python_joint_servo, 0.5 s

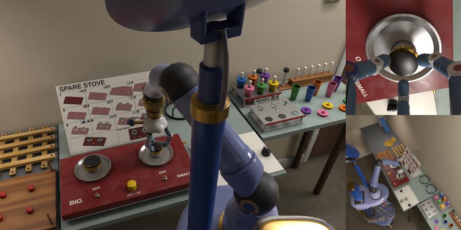R joints -61 38 -32 102 27 48 43, 433 285 115, -1 0 -100, 89 -45 -1, 43, tips 0 -29 146, 26 15 146, -25 15 146. Torso joints 574. Base. Camera -416 198 948, 78 2 -63, 2 -100 -1
arm.servo_j([-1.073, 0.669, -0.566, 1.776, 0.469, 0.842, 0.751])
arm.gripper.move(0.043)
arm.move_thumb(0.000, -0.029, 0.146)
arm.move_index(0.026, 0.015, 0.146)
arm.move_middle(-0.025, 0.015, 0.146)
torso.move(0.574)
base.move(0.000, 0.000, 0.000)

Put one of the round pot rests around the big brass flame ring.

arm.servo_j([-0.956, 0.577, -0.627, 1.842, 0.439, 0.870, 0.585])
arm.gripper.move(0.096)
arm.move_thumb(0.000, -0.058, 0.147)
arm.move_index(0.050, 0.030, 0.146)
arm.move_middle(-0.050, 0.029, 0.146)
